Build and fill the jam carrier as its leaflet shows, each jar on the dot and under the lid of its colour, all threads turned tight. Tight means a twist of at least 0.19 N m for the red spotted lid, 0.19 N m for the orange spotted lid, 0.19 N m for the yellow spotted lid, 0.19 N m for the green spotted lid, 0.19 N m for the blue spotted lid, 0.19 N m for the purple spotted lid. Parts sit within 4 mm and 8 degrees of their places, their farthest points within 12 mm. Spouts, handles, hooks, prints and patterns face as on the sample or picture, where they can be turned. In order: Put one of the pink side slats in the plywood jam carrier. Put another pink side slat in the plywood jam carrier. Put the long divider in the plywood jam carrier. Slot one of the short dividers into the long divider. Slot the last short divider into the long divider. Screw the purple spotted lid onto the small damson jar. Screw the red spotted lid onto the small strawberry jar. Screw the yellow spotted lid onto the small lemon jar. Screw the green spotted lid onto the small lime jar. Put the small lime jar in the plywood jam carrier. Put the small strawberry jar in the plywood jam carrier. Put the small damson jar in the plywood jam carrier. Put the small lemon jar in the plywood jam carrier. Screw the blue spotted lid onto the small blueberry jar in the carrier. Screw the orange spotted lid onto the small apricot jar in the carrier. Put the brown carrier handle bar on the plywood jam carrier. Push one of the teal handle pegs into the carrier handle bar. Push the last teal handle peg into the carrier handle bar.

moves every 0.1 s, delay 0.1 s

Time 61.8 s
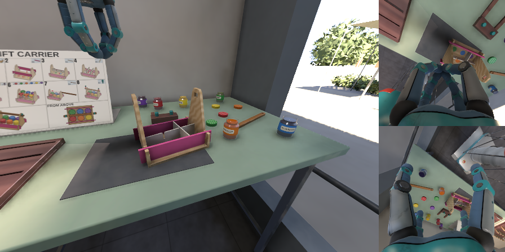C527 R569465310499600500401499485126t500427623i572500623m500572623r428500623e627426268 L455491319500600500487500599005t500510620i508500619m500491619r492500619e396451278 E492527

L446508474499481501500
L448512473500481500500
L449515472500482500500
L450518471500482500500
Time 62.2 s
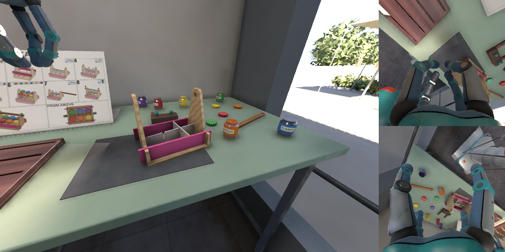C527 R569465310499600500401499485126t500427623i572500623m500572623r428500623e627426268 L432494308500600500459500591020t500517624i516500623m500484623r484500623e376452263 E492527

L452520471500481500500
L453521470500481500500
L454523468500481500500
L456524468500482501500
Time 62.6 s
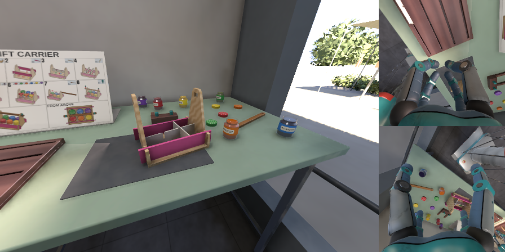C527 R569465310499600500401499485126t500427623i572500623m500572623r428500623e627426268 L410504296500600500435500576020t500517624i516500623m500483623r484500623e362453241 E492527

L458526467499483501500
L460527467499485500500
L462528467500488500500
L467528469500490500500
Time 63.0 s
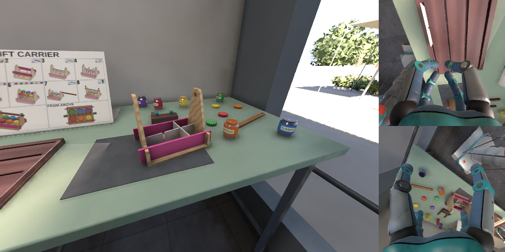C527 R569465310499600500401499485126t500427623i572500623m500572623r428500623e627426268 L391516282500600500417500556020t500517624i516500623m500483623r484500623e357451219 E492527

L475527475500493500500
L483524483500496500500
L492518491
L497512496
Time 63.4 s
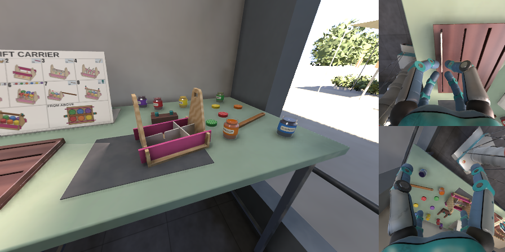C527 R569465310499600501401500485126t500427623i572500623m500572623r428500623e627426268 L380528271500600500412500547020t500517624i516500623m500483623r484500623e357448208 E492527

L500506499
hold
hold
hold
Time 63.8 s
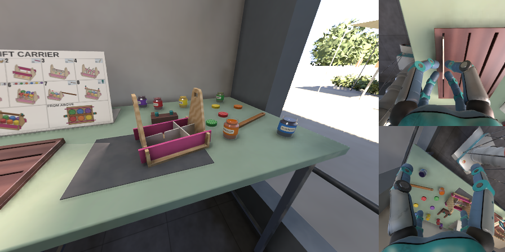C527 R569465310499600501401500485126t500427623i572500623m500572623r428500623e627426268 L379532270500600500411500546020t500517624i516500623m500483623r484500623e357449208 E492527

L500500500
L499502500
L498506500500499500500
L498509500
L499511500
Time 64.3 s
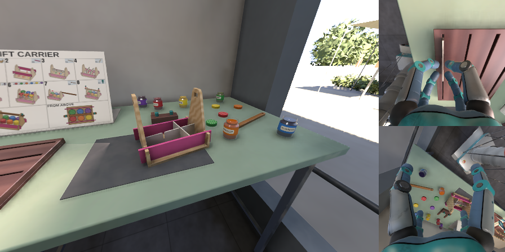C527 R569465310499600501401500485126t500427623i572500623m500572623r428500623e627426268 L379534270500600500411500546020t500517624i516500623m500483623r484500623e357449208 E492527

L499510500t500495500i496500500m500504500r504500500
L499508500t500494500i495500500m500505500r505500500
L500505499t500494500i495500500m500506500r505500500
L501502499t500494500i495500500m500506500r505500500
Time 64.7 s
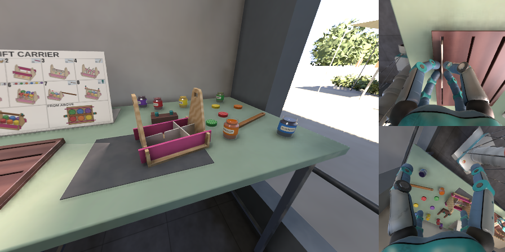C527 R569465310499600501401500485126t500427623i572500623m500572623r428500623e627426268 L378538271500600500411500546012t500512624i513500623m500487623r487500623e357452210 E492527

Lt500494500i495500500m500506500r505500500
Lt500499500i494500500m500506500r505500500
Lt500500499i499500499m500501499r506500500
Lt500492496i491500495m500509495r508500496
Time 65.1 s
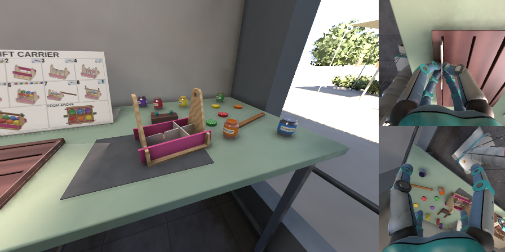C527 R569465310499600501401500485126t500427623i572500623m500572623r428500623e627426268 L379539271500600500411500546005t500509625i510500625m500490625r490500624e356452210 E492527

Lt500483490i480500487m500521486r519500487
Lt500477485i471500478m500530477r528500477
L500498499t500477484i470500476m500531475r528500476
L500492499
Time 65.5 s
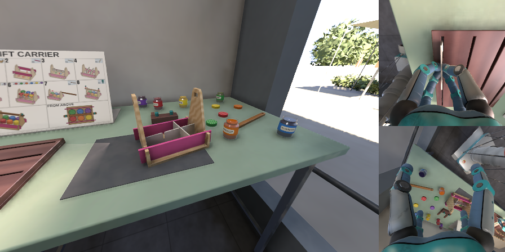C527 R569465310499600501401500485126t500427623i572500623m500572623r428500623e627426268 L379539271500600500411500546001t500506623i508500623m500492623r493500623e356452210 E492527

L501486500t500479485
L506480501
L513475502500502500500
L526471505500506500500
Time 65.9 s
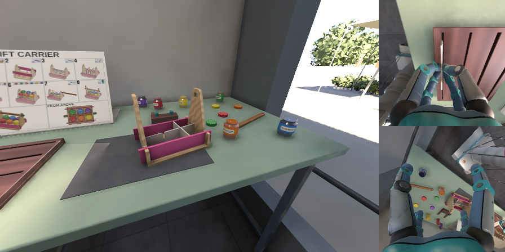C527 R569465310499600501401500485126t500427623i572500623m500572623r428500623e627426268 L380532271500600500411500546000t500506623i508500623m500492623r493500623e357450209 E492527

L538467509500510500500
L545466512500514500500e500502525
L548466514500517500500
L549466516500519499500
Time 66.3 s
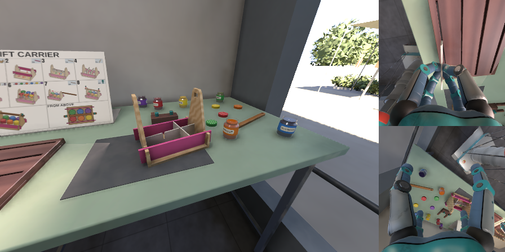C527 R569465310499600501401500485126t500427623i572500623m500572623r428500623e627426268 L397519275500600500420500561000t500506623i508500623m500492623r493500623e357450215 E492527

L549467517500520499500
L548468519500521499500
L549469520500521499500
L549470522500521499500e526496555
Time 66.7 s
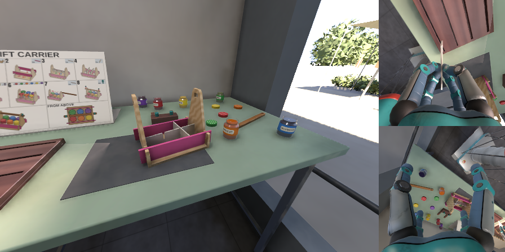C527 R569466310500600501401500485126t500427623i572500623m500572623r428500623e627426268 L418505283500600500443500582000t500506623i508500623m500492623r493500623e360452235 E492527

L550471523500521500500
L550473525500521500500
L549476526500521499500
L549479528500520499500
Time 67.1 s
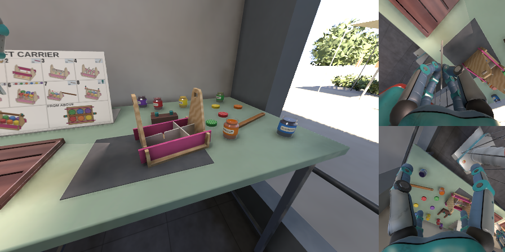C527 R569465310500600501401500485126t500427623i572500623m500572623r428500623e627426268 L440493294500600499472501596000t500506623i508500623m500492623r494500622e374450259 E492527

L549482530501519500500
L550488532501517500500
L549495533500513499500
L546508534500508499500
